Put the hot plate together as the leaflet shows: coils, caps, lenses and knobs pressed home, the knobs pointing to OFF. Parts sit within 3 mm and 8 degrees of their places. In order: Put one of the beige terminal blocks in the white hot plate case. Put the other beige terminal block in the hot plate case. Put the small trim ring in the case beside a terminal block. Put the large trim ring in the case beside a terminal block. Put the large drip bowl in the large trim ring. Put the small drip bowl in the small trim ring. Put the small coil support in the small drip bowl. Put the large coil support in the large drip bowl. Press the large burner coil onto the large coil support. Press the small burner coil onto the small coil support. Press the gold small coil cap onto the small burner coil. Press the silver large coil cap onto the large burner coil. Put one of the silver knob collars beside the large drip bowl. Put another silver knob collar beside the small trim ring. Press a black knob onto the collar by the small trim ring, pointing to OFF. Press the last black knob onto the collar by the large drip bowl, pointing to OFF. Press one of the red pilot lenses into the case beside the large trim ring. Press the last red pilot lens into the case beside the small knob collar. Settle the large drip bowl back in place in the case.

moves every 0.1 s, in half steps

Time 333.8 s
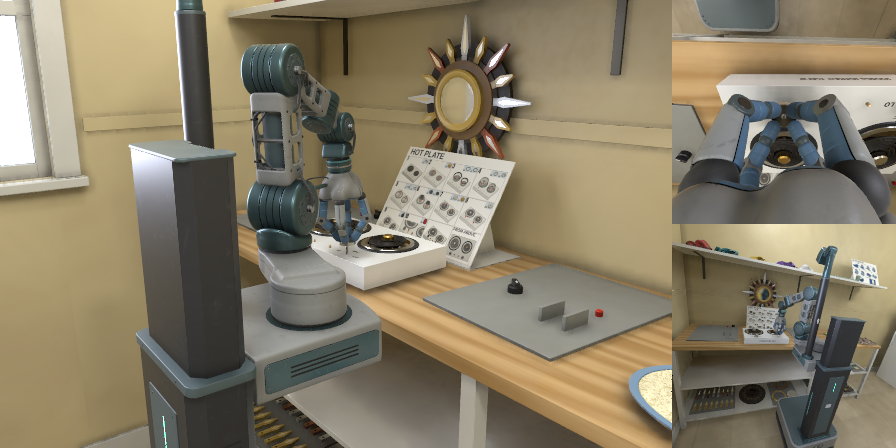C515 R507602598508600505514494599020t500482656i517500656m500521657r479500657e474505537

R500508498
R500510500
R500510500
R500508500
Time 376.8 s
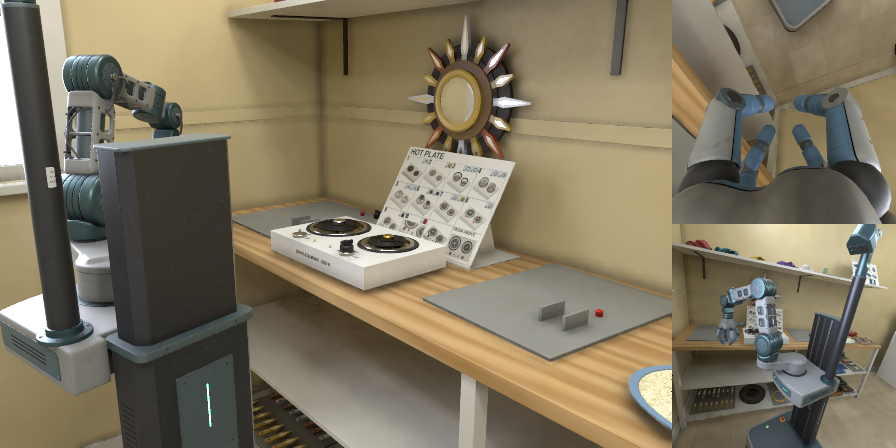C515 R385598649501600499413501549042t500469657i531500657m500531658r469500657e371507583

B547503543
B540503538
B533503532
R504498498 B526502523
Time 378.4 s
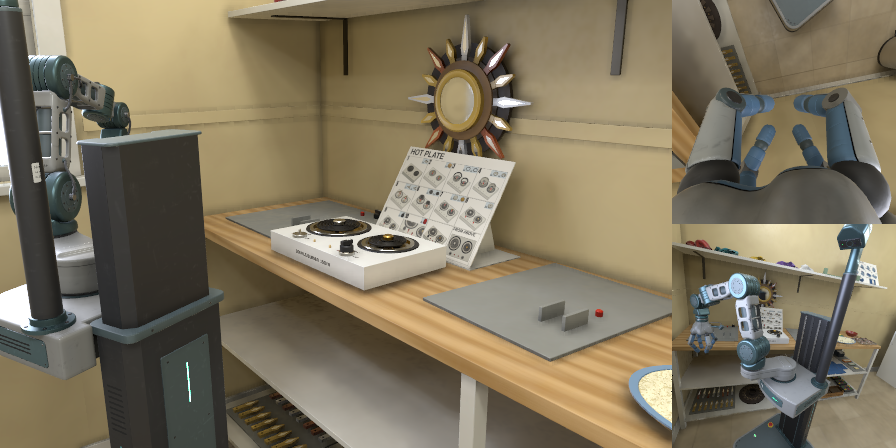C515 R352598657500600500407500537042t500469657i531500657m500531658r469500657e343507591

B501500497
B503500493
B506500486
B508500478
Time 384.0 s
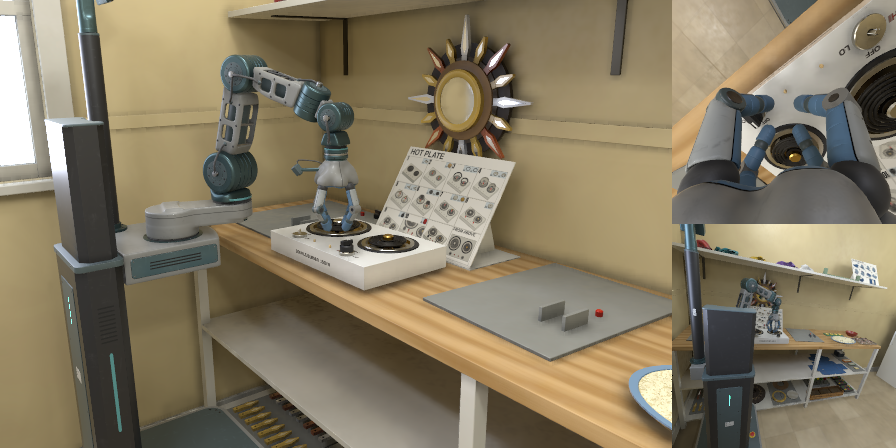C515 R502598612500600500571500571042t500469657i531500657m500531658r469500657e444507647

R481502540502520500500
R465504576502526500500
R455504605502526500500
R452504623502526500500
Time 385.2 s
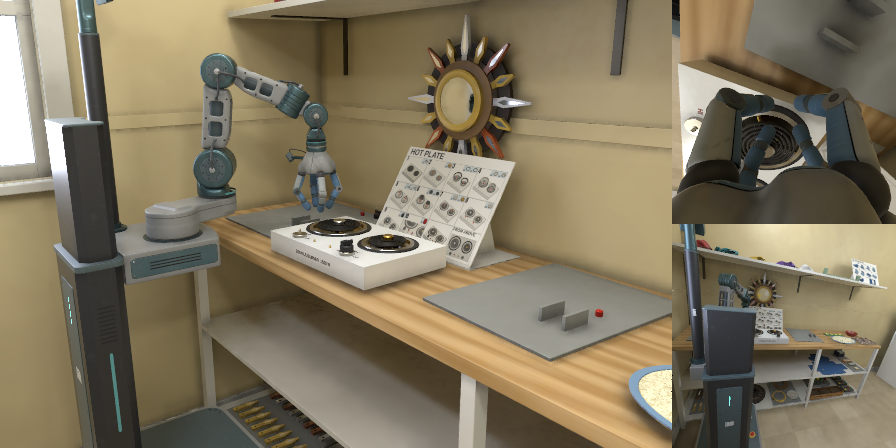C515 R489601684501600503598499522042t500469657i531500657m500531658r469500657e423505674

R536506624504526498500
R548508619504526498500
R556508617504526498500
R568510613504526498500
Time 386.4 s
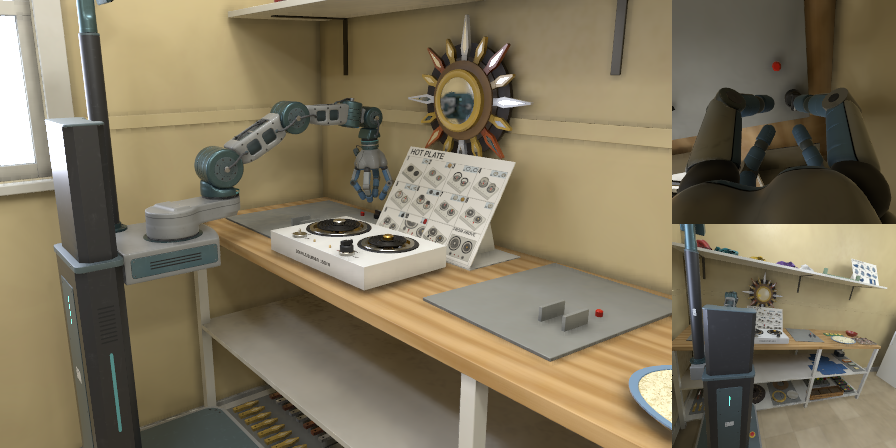C515 R532608744505600504595496468042t500469657i531500657m500531658r469500657e468539702

R540518519502514498500
R522510508
hold
hold
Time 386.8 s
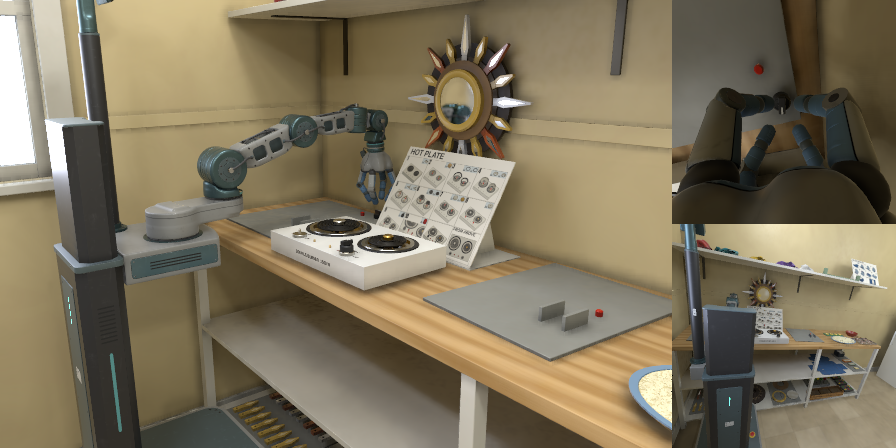C515 R537611747506600505592496462042t500469657i531500657m500531658r469500657e473549703

hold
hold
hold
R500516498498498500500
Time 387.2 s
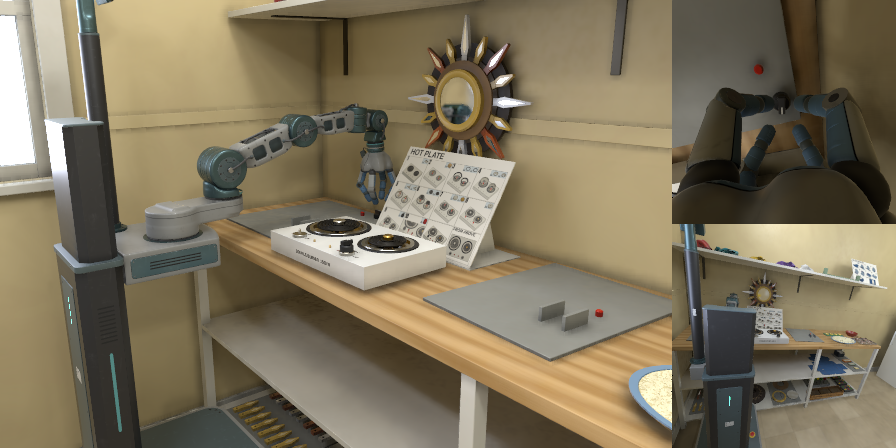C515 R537611747507600505592496462042t500469657i531500657m500531658r469500657e473549703

R502534498498496502500
R502544500
R502542498
R498534500
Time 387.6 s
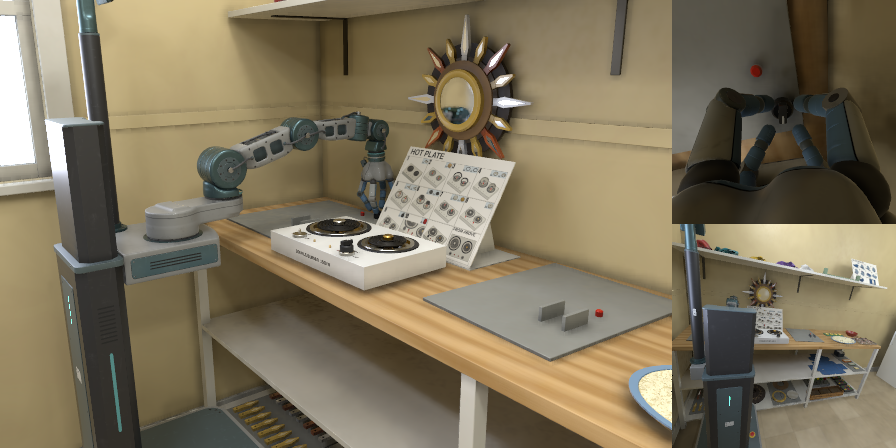C515 R537619746505600504593496464042t500469657i531500657m500531658r469500657e474552704

R498526500t500505500i495500500m500494500r505500500
R502516500t500511500i488500500m500488500r511500500
R500506500t500511500
Rt500502499i495500498m500495498r504500499
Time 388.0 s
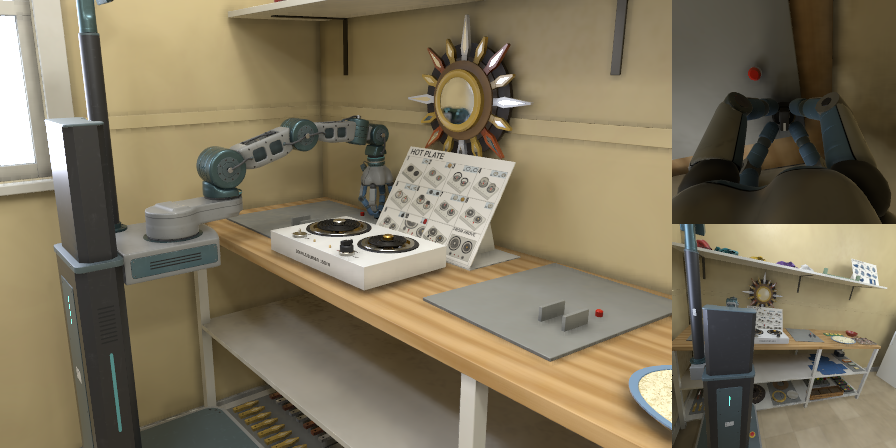C515 R537622746506600504593496464028t500477658i523500658m500524659r476500658e474552704

Rt500510494i484500491m500482490r516500491
Rt500518489i472500483m500469481r529500483
Rt500521488i470500481m500468479r531500480
R500506500t500514493i478500487m500476486r523500487
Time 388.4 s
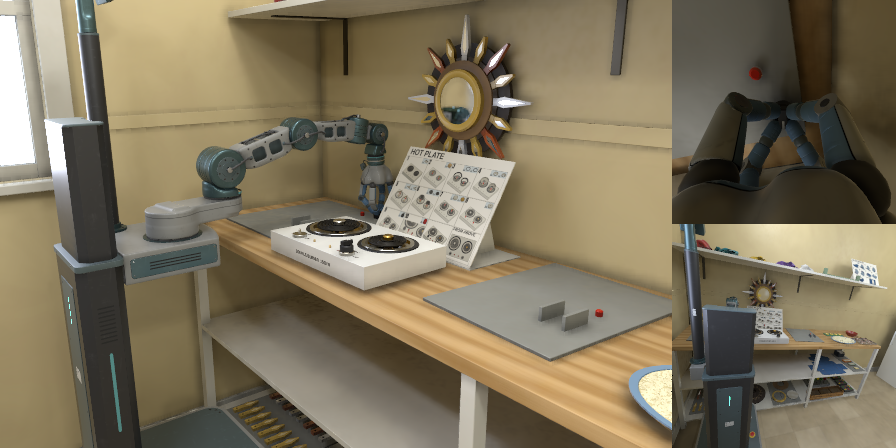C515 R537622746506600504593496464015t500482654i516500654m500516654r482500654e473552704

Rt500514493i478500486m500478486r522500487
Rt500514492i477500485m500477485r523500486
R500496500t500515492i476500484m500476484r524500485
R500476500i475500483m500475483r525500484
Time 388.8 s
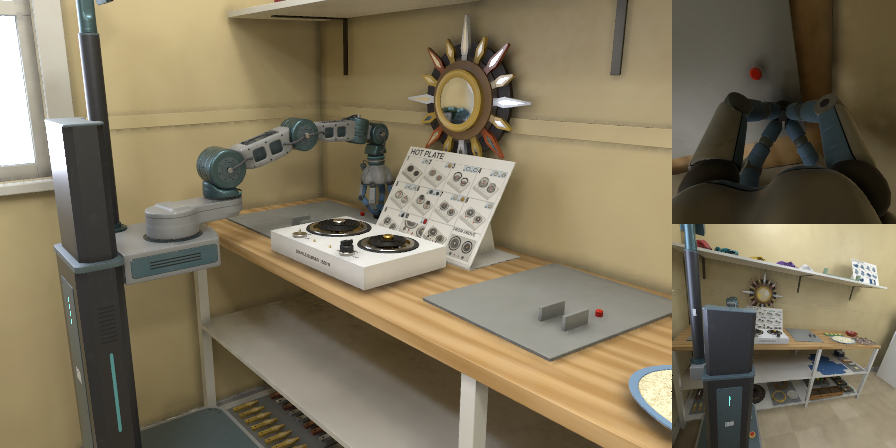C515 R537621747505600504593497464015t500482654i516500654m500516654r482500654e474552704

R492442492t500516491i474500482m500474482r526500483
R476410478
R455408461500490500500e446400481
R433432445498472500500
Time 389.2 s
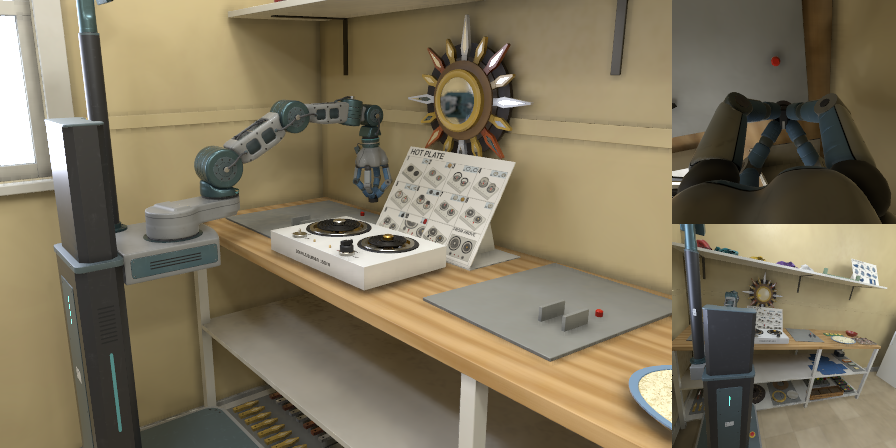C515 R532606742506600505594496466015t500482654i517500654m500516654r482500654e467538701

R419456429498456502500
R415472417498450502500
R415482407496448502500
R415488405496448502500
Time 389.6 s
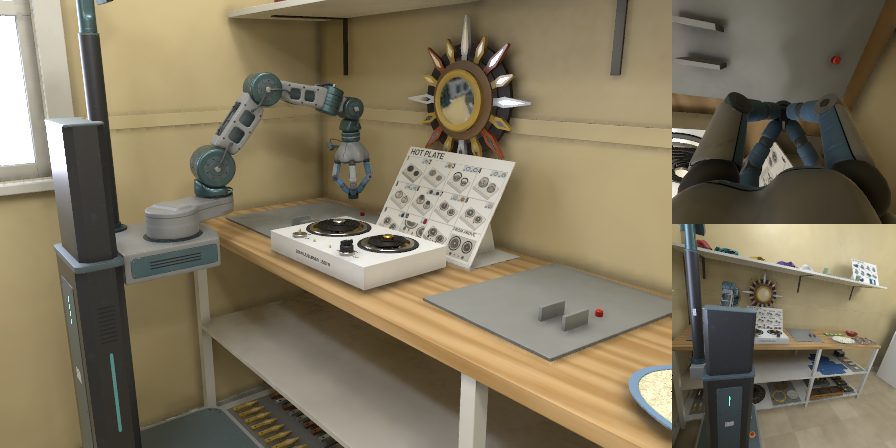C515 R515599726504600505600496499015t500482654i517500654m500516654r482500654e449518692

R419490401496448504500
R425494395496446504500
R430496391496446502500
R434498389496448502500
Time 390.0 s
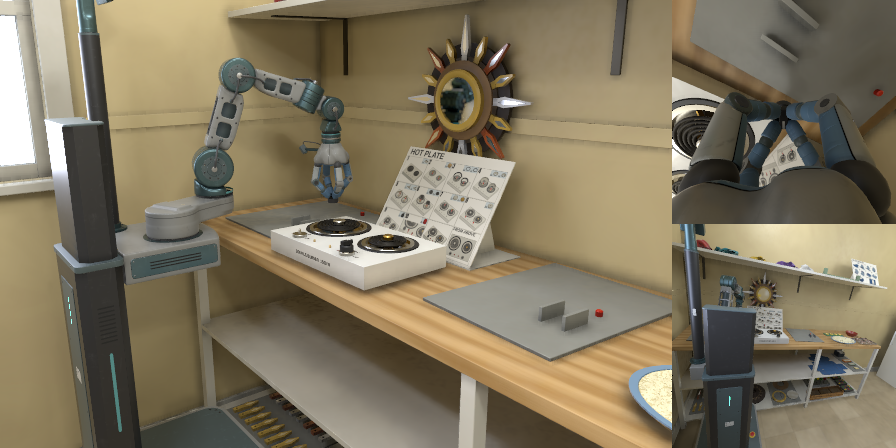C515 R497598702502600505591496541015t500482654i517500654m500516654r482500654e433508681

R438498387496448502500
R446498385496448502500
R450500383496446502500
R454500379496446502500
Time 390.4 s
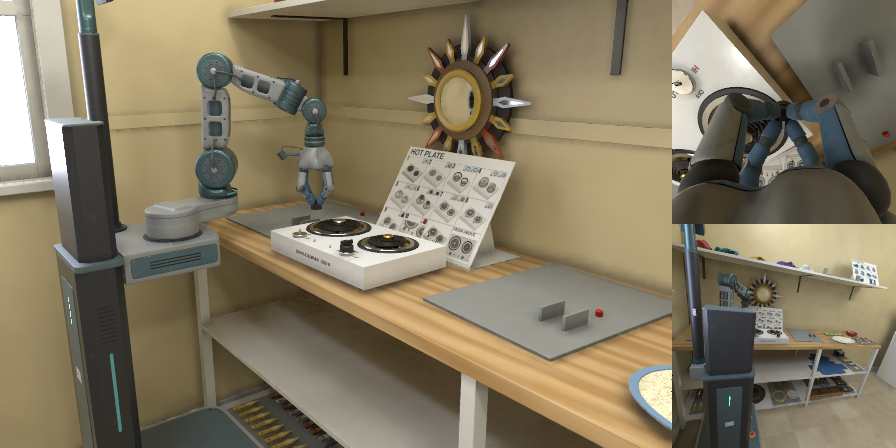C515 R485598678500600503570498572015t500482654i517500654m500516654r482500654e420505673

R460500377496448500500
R466502374496448500500
R472504378496448500500
R478504390496448500500e500504488
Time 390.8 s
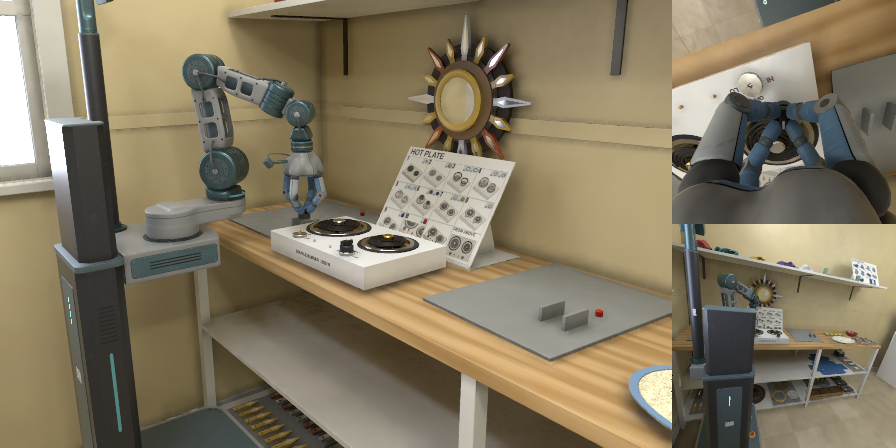C515 R478598653500600502538498592015t500482654i517500654m500516654r482500654e413505668

R485504410496452500500
R489506436496462500500
R495508458498474500500
hold
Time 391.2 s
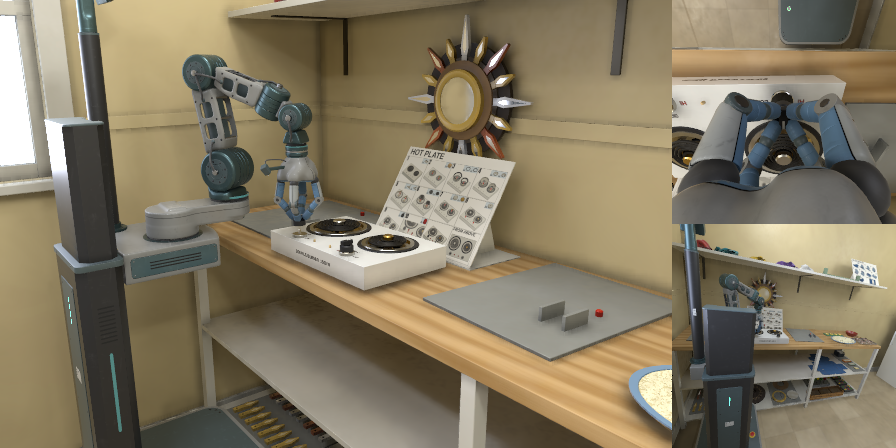C515 R476600641500600501515499599015t500482654i517500654m500516654r482500654e415506666

hold
hold
R500500498498502500500
R500504500498504500500
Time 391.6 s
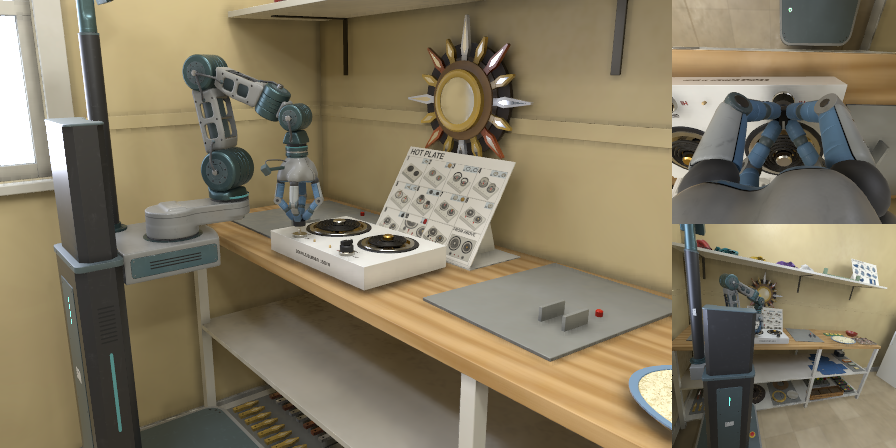C515 R476600641500600500515500599015t500482654i517500654m500516654r482500654e415506666

R500506502
R500508500500502500500
R500508500
R500510500
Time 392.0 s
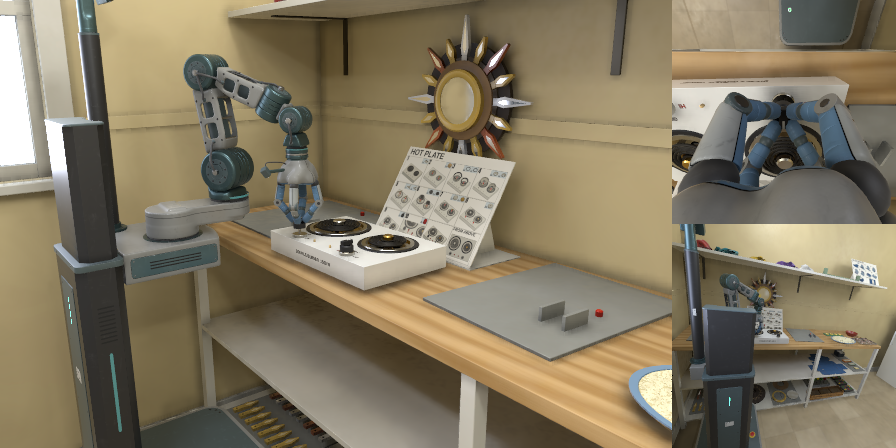C515 R476602641500600500517500599015t500482654i517500654m500516654r482500654e415506666

R500510500
R500510500e510498506
R500510500e512498508
R500510500e510498506
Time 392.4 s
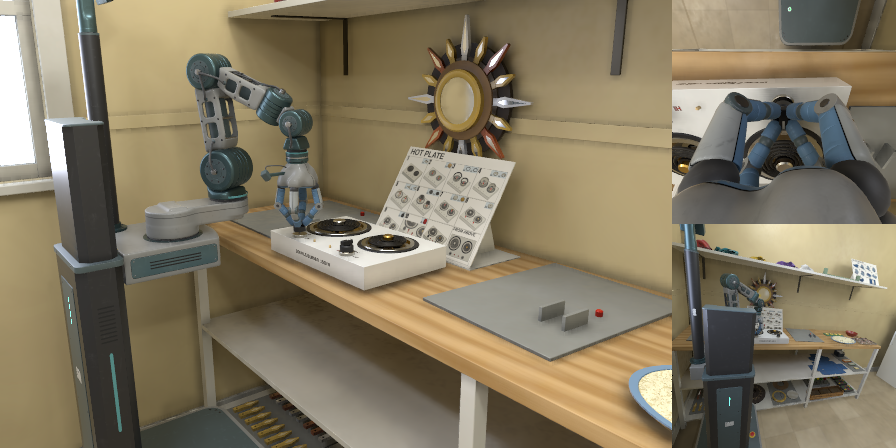C515 R476604641500600500517500599015t500482654i517500654m500516654r482500654e417505666

R500508500e508498504
R500506498e508500504
R500504500e506500504
R500504500e506500504
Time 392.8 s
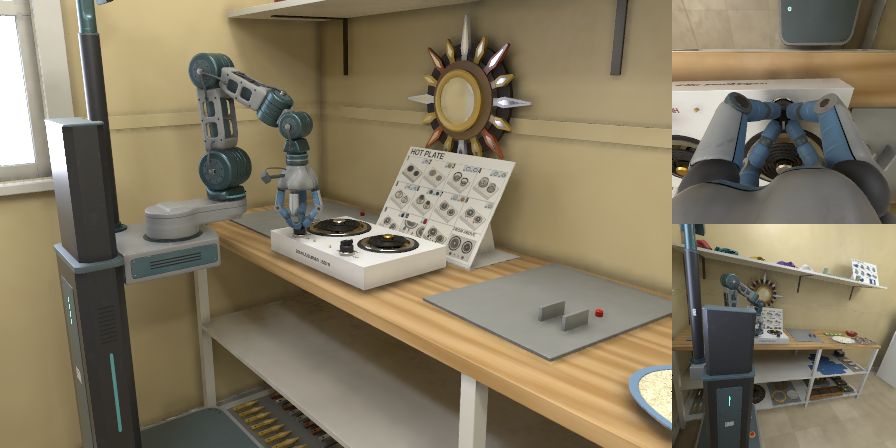C515 R476605641500600500517500599015t500482654i517500654m500516654r482500654e419505667

R500504500e506500504
hold
R500500500
hold
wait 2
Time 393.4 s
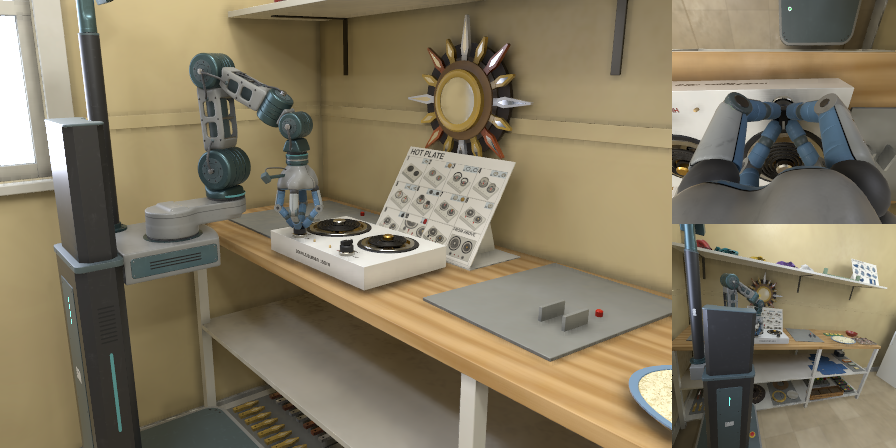C515 R476605641500600500517500599015t500482654i517500654m500516654r482500654e419505668

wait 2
R500508500t500523486i464501472m500463471r536501473
R500516500t500525484i462501469m500461467r538501470
R500524500i462501468r538501469
R500530500t500525483m500462468
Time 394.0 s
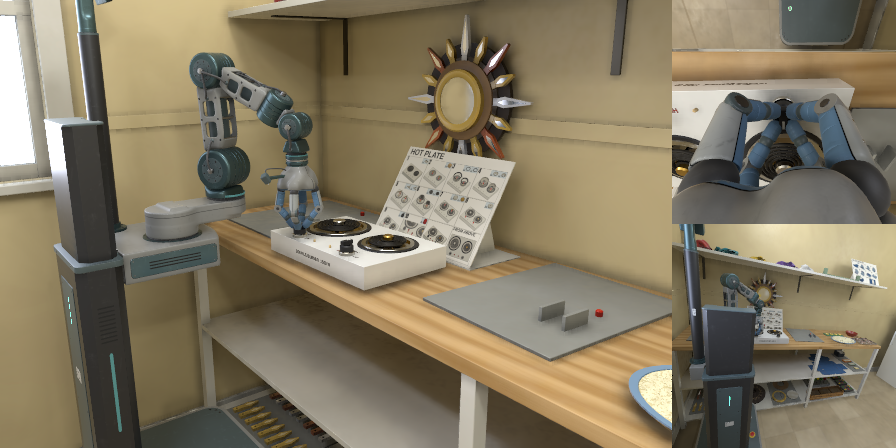C515 R476605641501600500517500599015t500482654i516500654m500516654r483500654e420505668

R500530500
hold
R500530500
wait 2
R500516500
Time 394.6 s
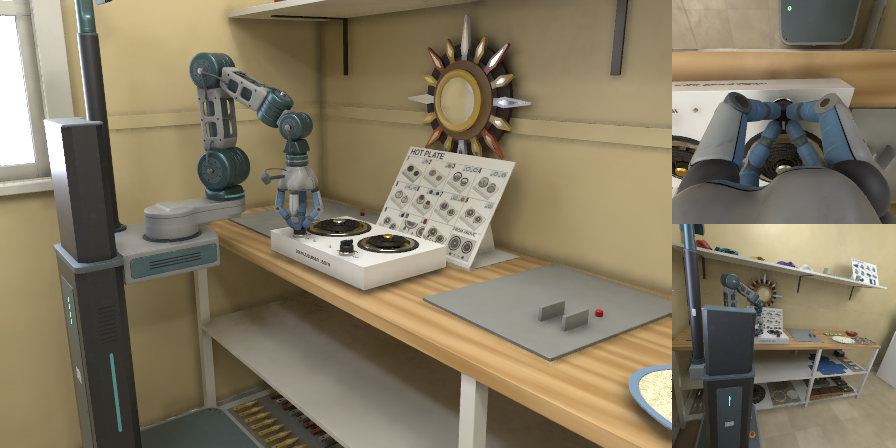C515 R476606641500600500517500599015t500482653i516500654m500516654r483500654e420505667

R500504500t500520488i469500478m500469478r531500479
R500502500t500507497i489500494m500489494r511500494
Rt500499500i501500500m500501500r499500500
Rt500497500i503500500m500503500r497500500
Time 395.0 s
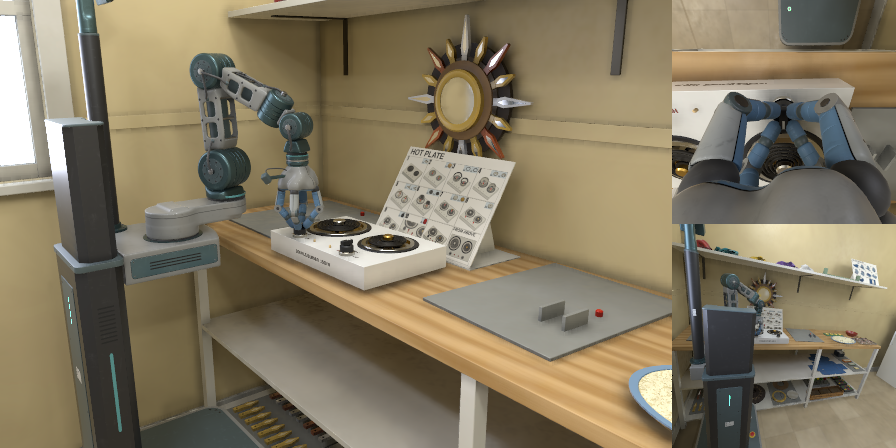C515 R477605641500600500517500599017t500481654i517500654m500517654r481500654e419505668

Rt500496500i505500500m500504500r496500500
hold
Rt500498500
R500500500m500502500
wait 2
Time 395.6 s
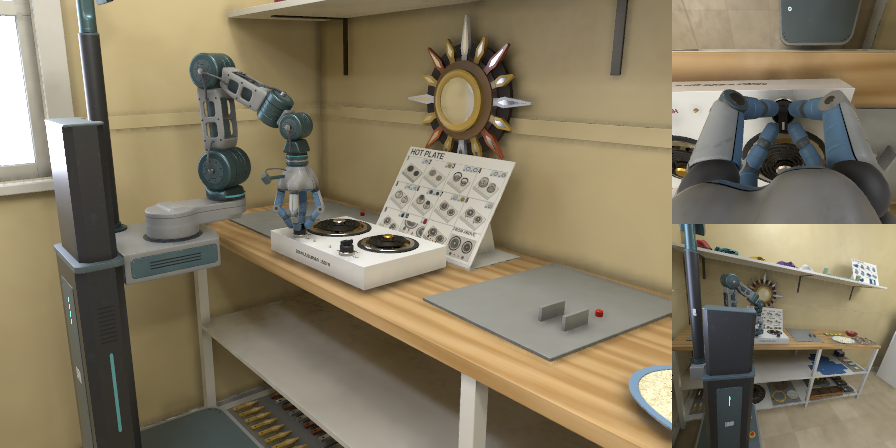C515 R476606641500600500517500599025t500477654i522500654m500521654r477500654e419505668

hold
R500478502m500499500
R502454508t500497504i505500504m500505504r496500504
R517434538t500502500i493500498m500493498r508500498
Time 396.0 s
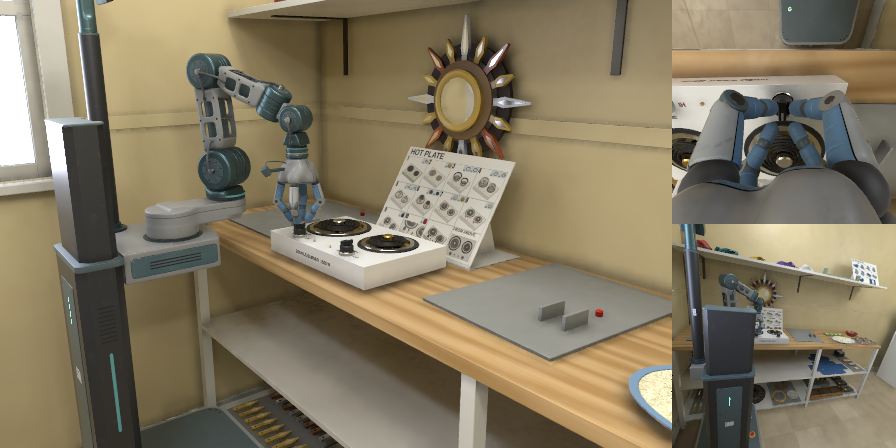C515 R477599643501600500517500599029t500475656i524500656m500523656r476500656e417505669

R531432574t500514494i476500488m500477488r524500488
R543454603t500499501i501500501m500501501r499500501
R548484619t500494504i511500505m500511505r490500505e524496514
R552504627r485500507
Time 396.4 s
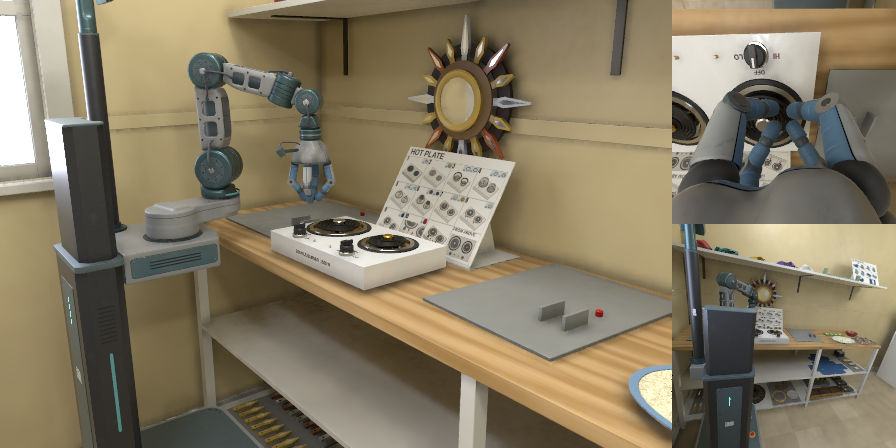C515 R486591664500600499517501599026t500476657i521500656m500521656r479500656e416505671

R552512629502498500500
R554516629i503500501
R554520627t500499500
R552522629
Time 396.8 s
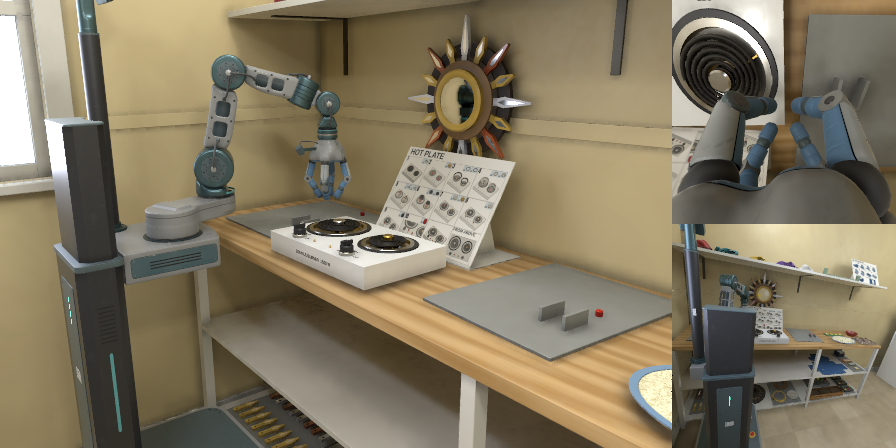C515 R497594691499600499516501599033t500474658i526500657m500526657r474500657e428506677

R552524627
R552524627
R554526627502498498500
R552528627
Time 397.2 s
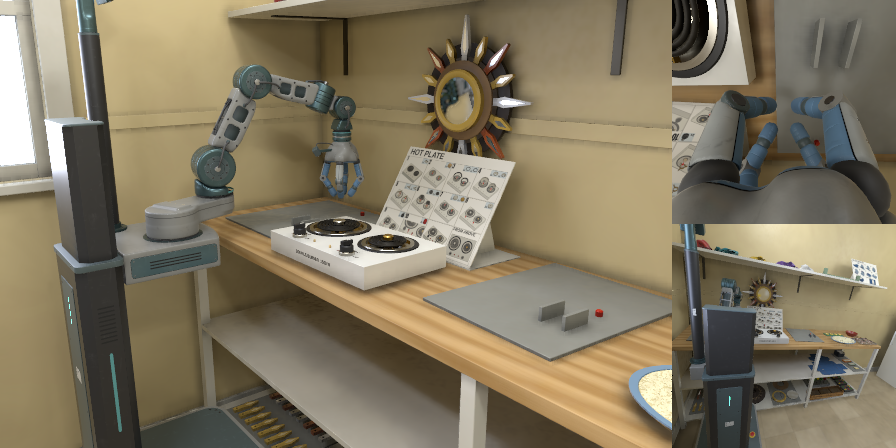C515 R508599717500600499516501599033t500473658i526500657m500526657r474500657e443513688

R552530625
R554532625
R554534623
R548534611
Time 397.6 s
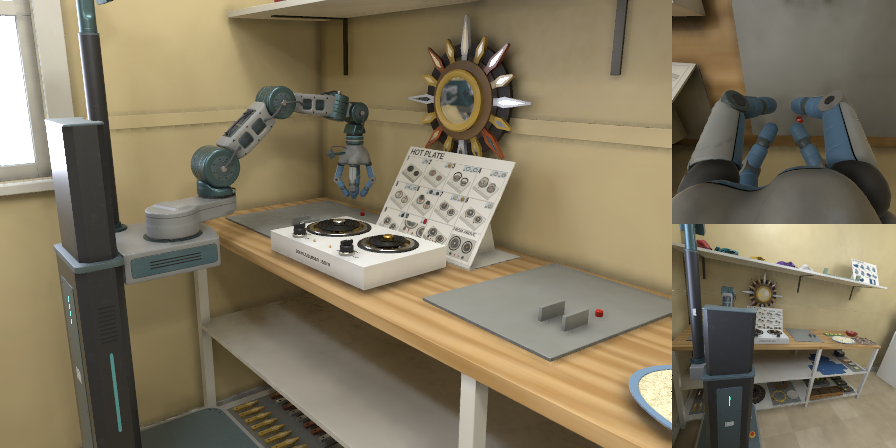C515 R518605743500600499515501599033t500473658i526500657m500526657r474500657e457528702

R539532593
R529528566504498498500
R521524542
R512512518
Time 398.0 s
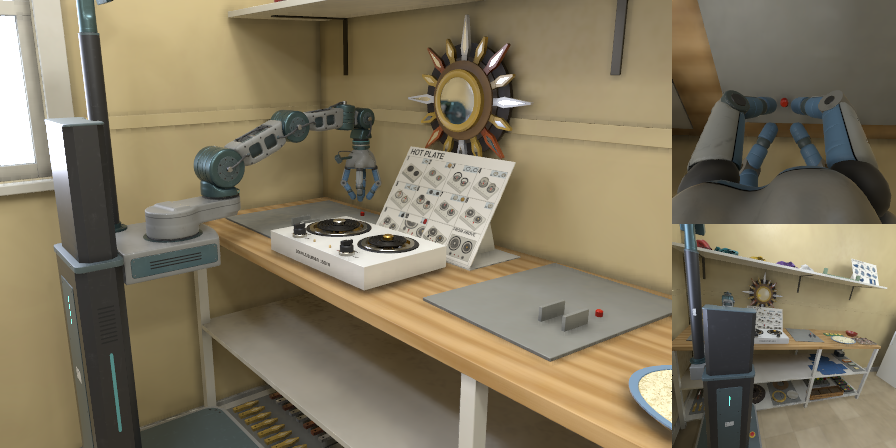C515 R523610756500600500514500599034t500473658i526500657m500526657r474500657e466546710

R506504506
hold
hold
hold
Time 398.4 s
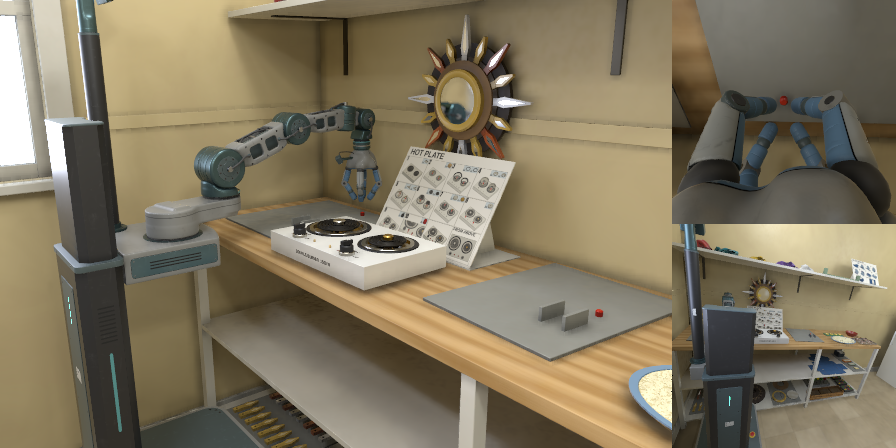C515 R523611756500600501515499599034t500473658i526500657m500526657r474500657e467548710

hold
R502526500
R502552502498500502500
R502558502
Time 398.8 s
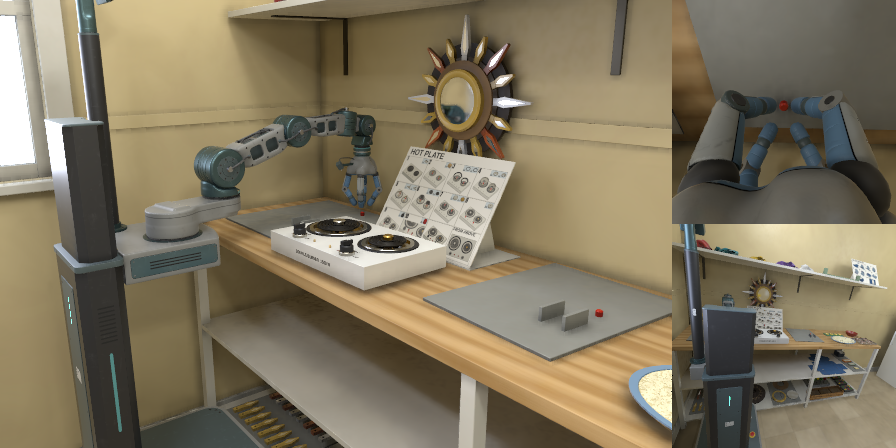C515 R524617756499600500515500599034t500473658i526500657m500526657r474500657e468550710

R502548502
R500536500
R500526500t500506500i494500500m500494500r506500500
R500514500t500513500i488500500m500488500r512500500
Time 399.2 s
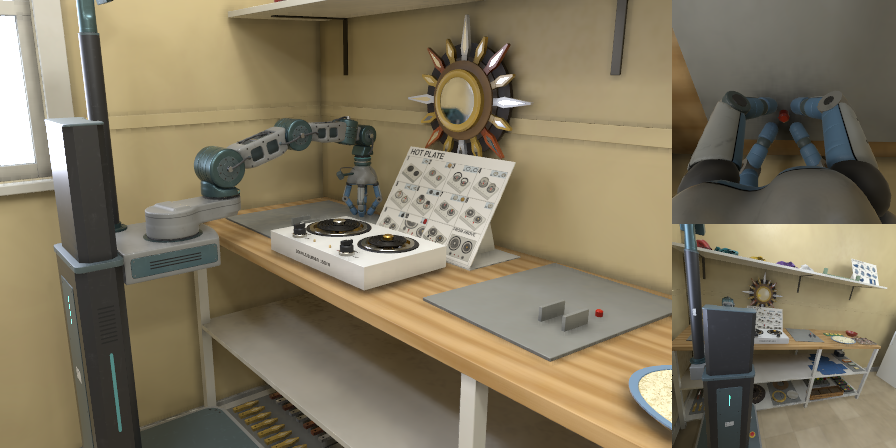C515 R524624756500600500515500599028t500476658i524500658m500524658r476500657e468553711

R500506500t500513500i488500500m500488500r512500500
Rt500503499i496500499m500496499r504500499
Rt500507496i489500495m500489495r511500495
Rt500511494i483500491m500483491r516500491
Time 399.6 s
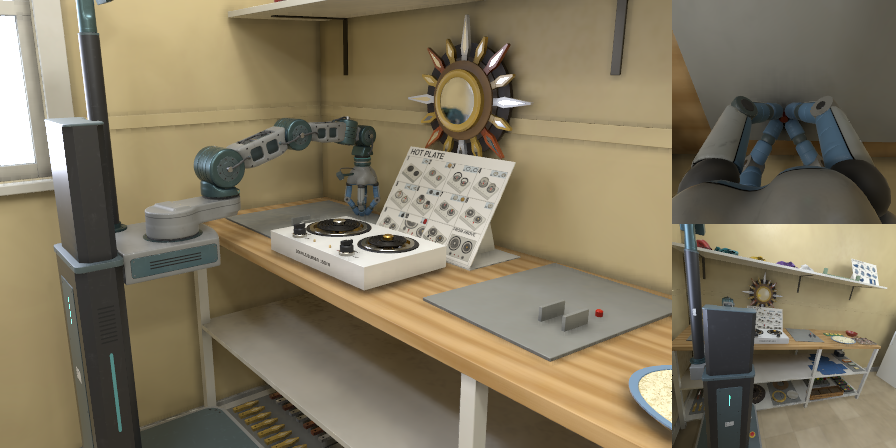C515 R524625756500600500514500599010t500485656i515500656m500515656r485500656e468553711

Rt500512494i482500491m500482491r517500491
hold
R500492498t500510495
R500470498
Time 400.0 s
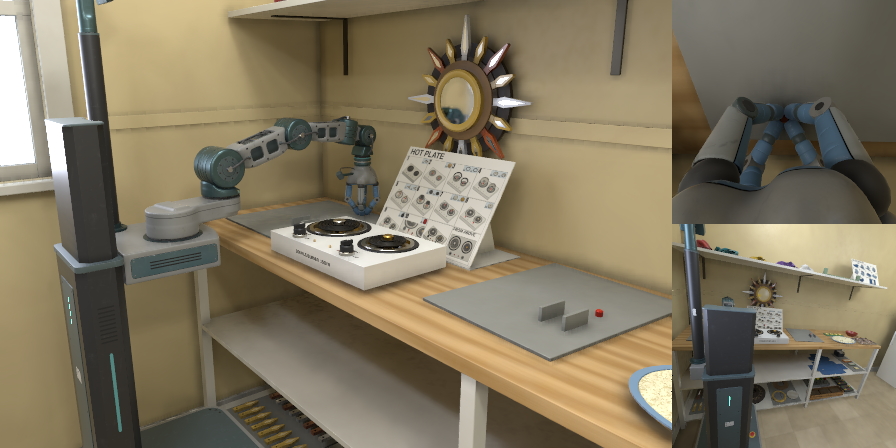C515 R524623756500600500514500599009t500486656i514500657m500514657r486500656e468552711

R494438488i484500491
R482408470e472424484
R469402444e452396469
R455422419
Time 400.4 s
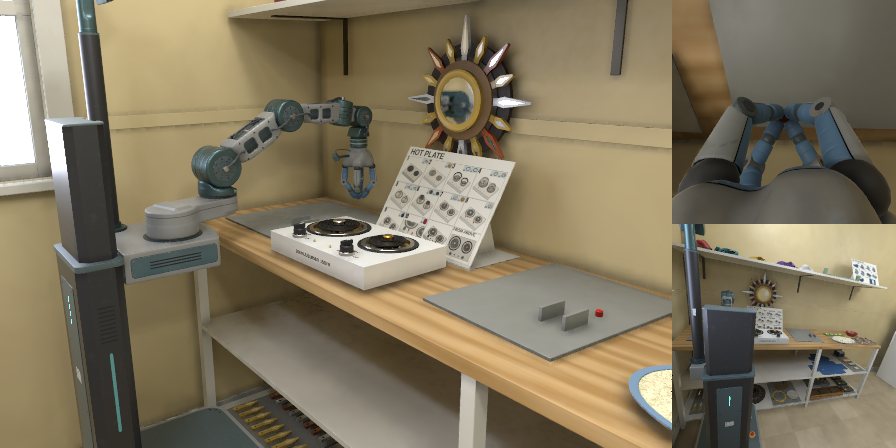C515 R519606748500600501515499599009t500486656i514500657m500514657r486500656e463538707

R449446397
R444460387
R444468383
R446474379
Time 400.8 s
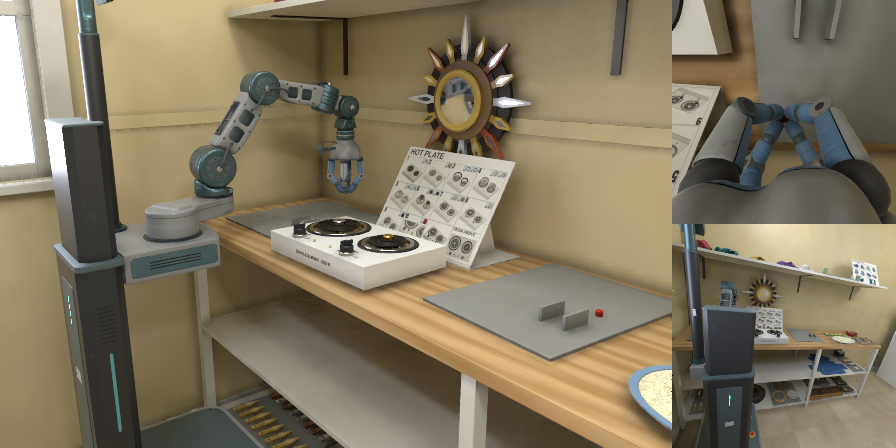C515 R508598725500600501515499599009t500486656i514500657m500514657r486500656e448517694

R450478377
R454482375
R458484375
R460486373e443476457
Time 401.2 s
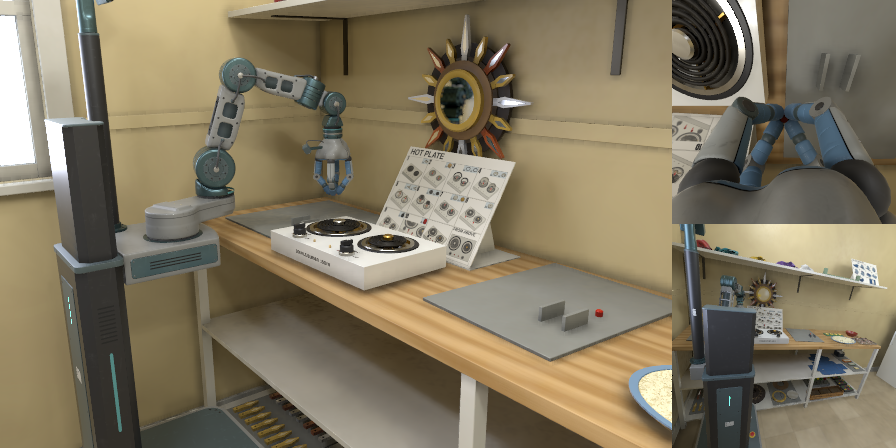C515 R499594699500600501515499599009t500486656i514500657m500514657r486500656e434508681

R464486370
R466488370
R472490368
R476494366
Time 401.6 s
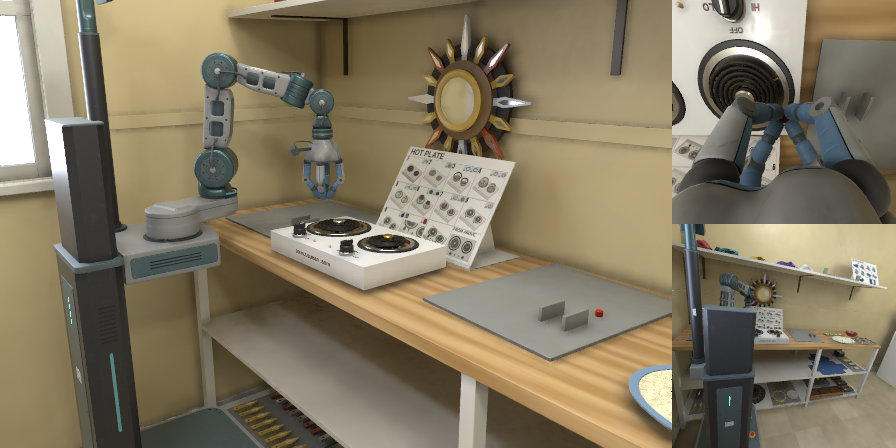C515 R492592672500600501514499599009t500486656i514500657m500514657r486500656e424505673

R478496366
R482500366
R484508368
R488520370
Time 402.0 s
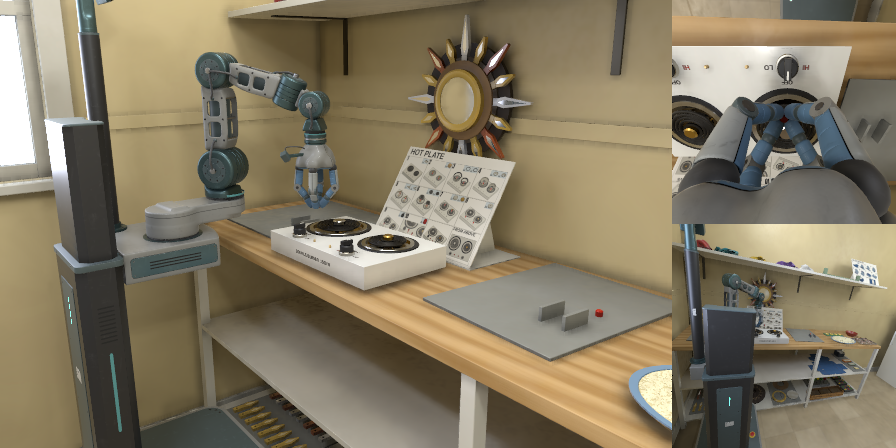C515 R488593645500600501514499599009t500486656i514500657m500514657r486500656e423505667

R492534382
R497550408
R497558440
R498550472
